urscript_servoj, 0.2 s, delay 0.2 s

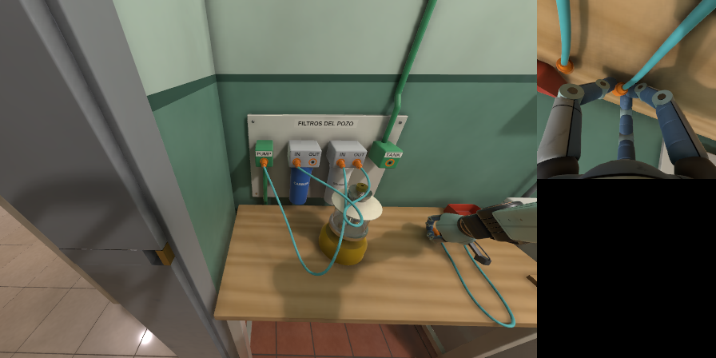R joints 39 20 97 51 27 -154, 544 -350 14, 56 -16 -82, 24 97 -2, 11, tips 0 -23 146, 3 4 145, -10 6 147. Torso joints 21. Base. Camera 111 213 523, 82 3 -57, 4 -100 0
servoj([0.6888, 0.3507, 1.6933, 0.8950, 0.4634, -2.6932])
rq_move(236)
set_thumb([0.000, -0.023, 0.146])
set_index([0.003, 0.004, 0.145])
set_middle([-0.010, 0.006, 0.147])
set_torso([0.021])
set_base([0.000, 0.000, 0.0000])

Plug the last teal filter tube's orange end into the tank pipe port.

servoj([0.7010, 0.3246, 1.6850, 0.8894, 0.4965, -2.6760])
rq_move(255)
set_thumb([0.000, -0.015, 0.144])
set_index([0.003, -0.005, 0.143])
set_middle([-0.008, 0.005, 0.146])
set_base([0.000, 0.000, 0.0001])
